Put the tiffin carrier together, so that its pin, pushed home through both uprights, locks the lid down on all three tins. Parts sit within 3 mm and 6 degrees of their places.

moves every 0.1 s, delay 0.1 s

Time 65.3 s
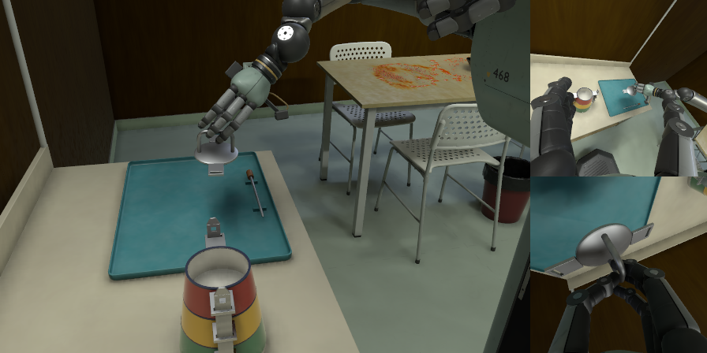C528 R471588466433566465513465407002t500493644i523498644m500514647r477497644e552528560 L540505374419543541526464589126t500576645i523426647m500426647r477426647e626512287

R507482450
R508483450499498500500
R508484450499498500500e462480458
R507485449500498500500e464477453
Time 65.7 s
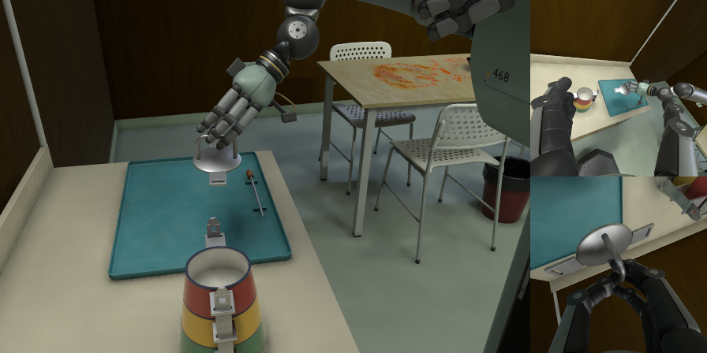C528 R473581445435566463515464408002t500493644i523498644m500514647r477497644e535522546 L540505373419543541526464589126t500576645i523426647m500426647r477426647e626512287

R507486449500498500500e467478449
R507487449500498500500e472482449
R507488449500498500500e476483447
R508490449500498500500e481485448
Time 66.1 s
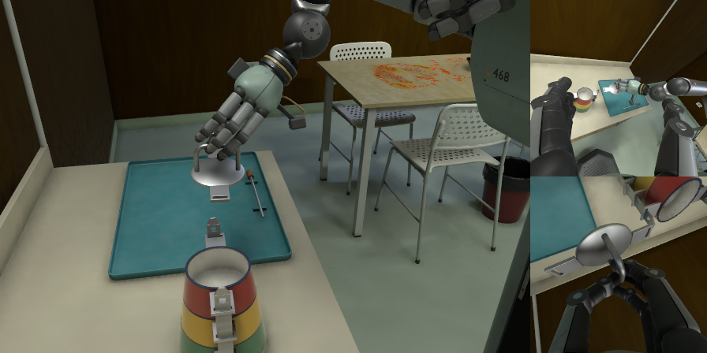C528 R476575422436566462518464408002t500493644i523498644m500514647r477497644e521512524 L540505373419543541526464589126t500576645i523426647m500426647r477426647e626512287

R508491448499498501500e484489445
R508493449499498500500m500487495e488492448
R508494449500498500500e491493448
R507495454500498500500e495495453
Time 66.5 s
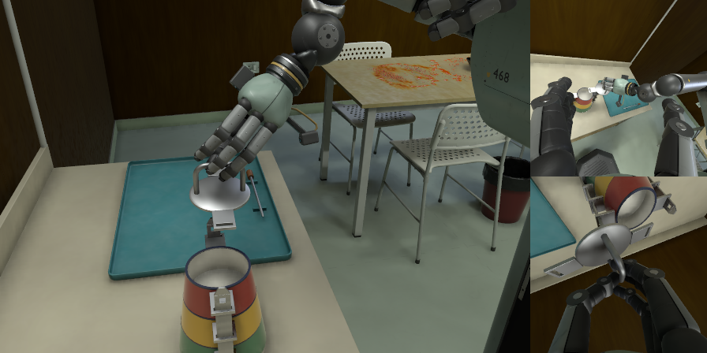C528 R478572399437566460521464409002t500493644i523498644m500513647r477497644e514507501 L540505373419543541526464589126t500576645i523426647m500426647r477426647e626512287

R506497462
R505500473499499500500
R503503484
R502503493
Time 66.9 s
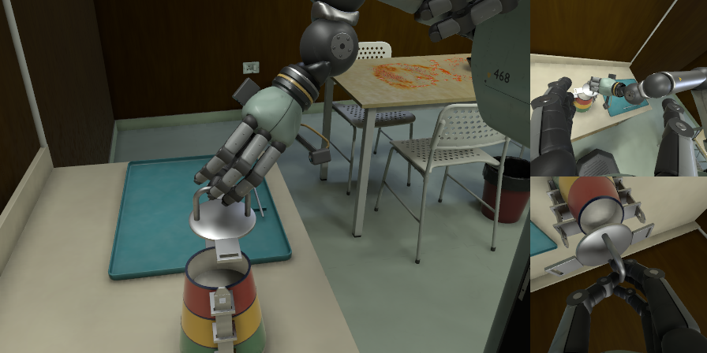C528 R480572383438566459522464409002t500493644i523498644m500513647r477497644e513505484 L541505373419542541526464589126t500576645i523426647m500426647r477426647e626512287

R501503499
hold
Rt500508497
hold
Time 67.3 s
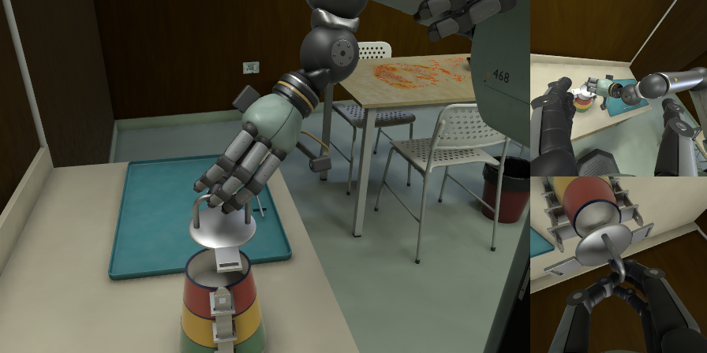C528 R480573382438566458522464409002t500493644i523498644m500513647r477497644e513507481 L540505373419543541526464589126t500576645i523426647m500426647r477426647e626512287

hold
hold
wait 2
R502499502i500498499m500486494
hold
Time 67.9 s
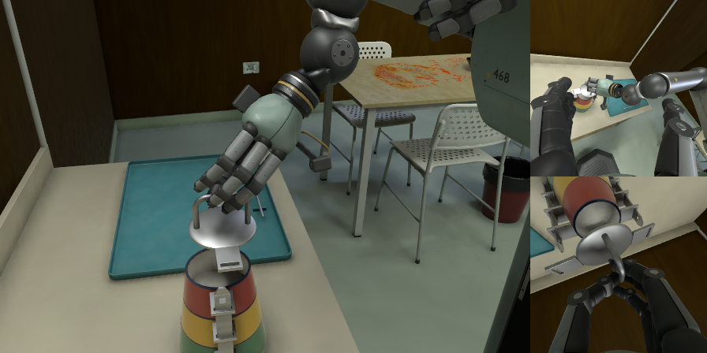C528 R480573382438566458522464409002t500493644i523498644m500513647r477497644e513507481 L541505373419543541526464589126t500576645i523426647m500426647r477426647e626512287

R501499502
hold
hold
R499500500499501499500i500500501r500499500
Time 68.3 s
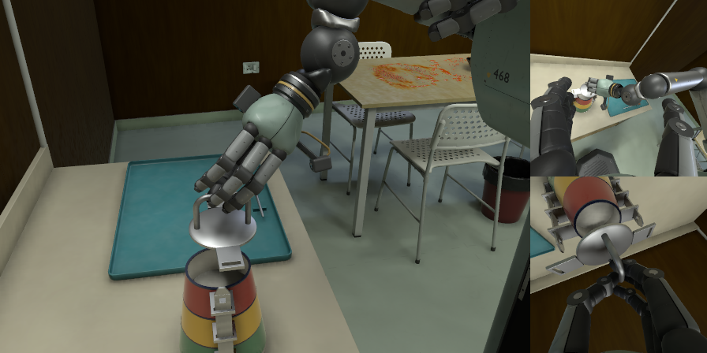C528 R480573382438566458522464409002t500493645i523497644m500513647r477497644e513507481 L541505373419543541526464589126t500576645i523426647m500426647r477426647e626512287

R496501499498502498500
R495505498497502498500
R495509497497503498500
R497511499t500509496i500498499m500486494
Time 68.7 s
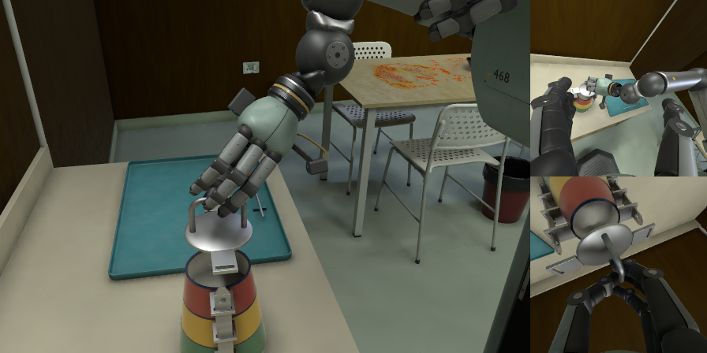C528 R479575381438566458520461410002t500493645i523498645m500513647r477496644e512508481 L541505373419543541526464589126t500576645i523426647m500426647r477426647e626512287

R499510500
R501506501
hold
hold
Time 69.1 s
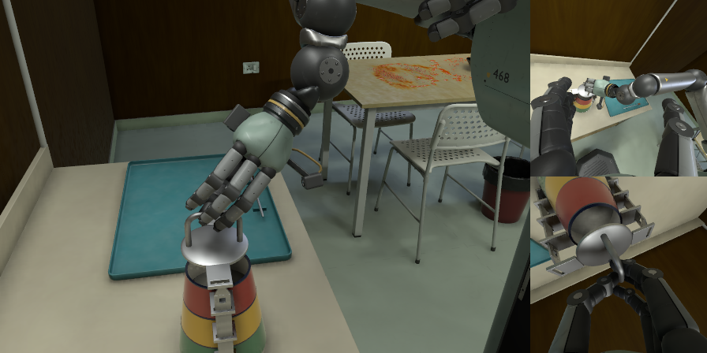C528 R477580380438567459517460410002t500493645i523497644m500513647r477496644e511512480 L540505373419543541526464589126t500576645i523426647m500426647r477426647e626512287

hold
R501500501499500498500
R501501501499501497500
R501502502
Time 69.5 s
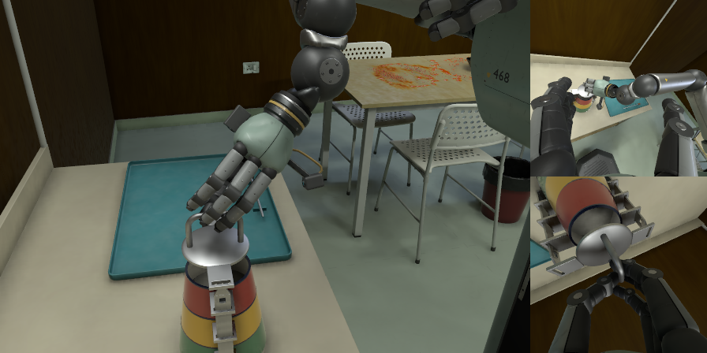C528 R478580380439567458517459410002t500493645i523497644m500513647r477496644e511512481 L541505373419542541526464589126t500576645i523426647m500426647r477426647e626512287

R501504501
R501504501499500500500e500500499
R501503501e500500499
hold
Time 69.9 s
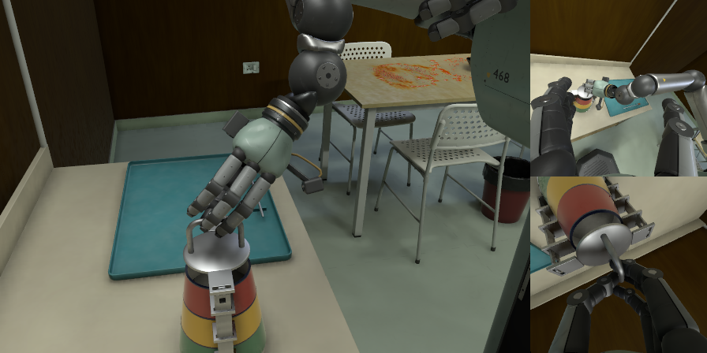C528 R478582380439568458515459410002t500493645i523497644m500513647r477496644e511512480 L540505373419543541526464589126t500576645i523426647m500426647r477426647e626512287

hold
hold
R501501502
R502504503
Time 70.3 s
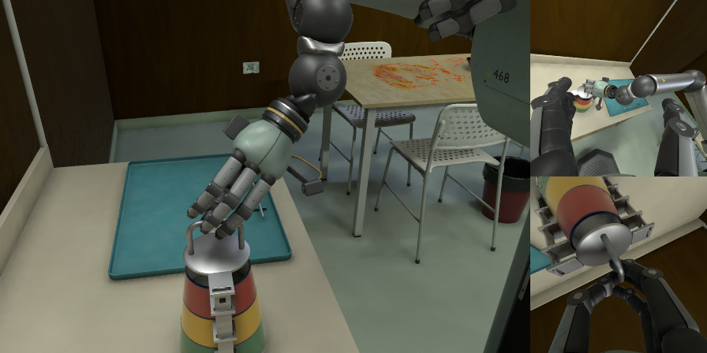C528 R478582380439568458515458410002t500493645i523497644m500513647r477496644e511513480 L541505373419543541526464589126t500576645i523426647m500426647r477426647e626512287

R502509503501500500500
R501512502
R501509501
R501505501
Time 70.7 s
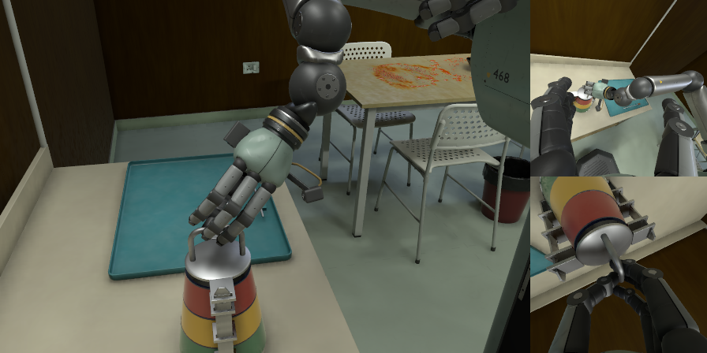C528 R478586381439568459516459410002t500493645i523497644m500513647r477496644e511515480 L541505373419543541526464589126t500576645i523426647m500426647r477426647e626512287

R501501501
hold
hold
Rt500504498m500492497
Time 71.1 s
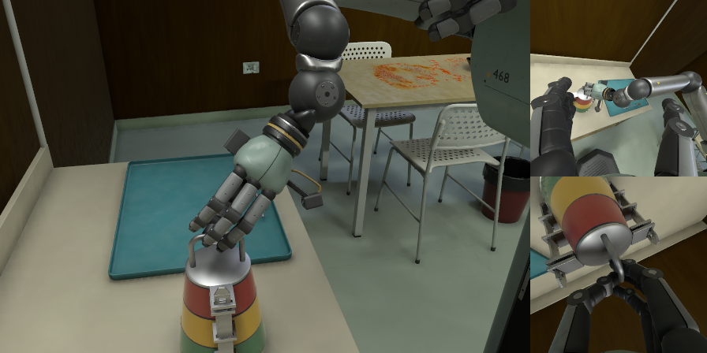C528 R478588381439568459515459410002t500493645i523497644m500513647r477496644e511516480 L541505373419543541526464589126t500576645i523426647m500426647r477426647e626512287

Rt500500499i500499500m500499500
Rt500499500i500501500m500501500r500501500
hold
Rt500499500i500502500m500501500r500502500
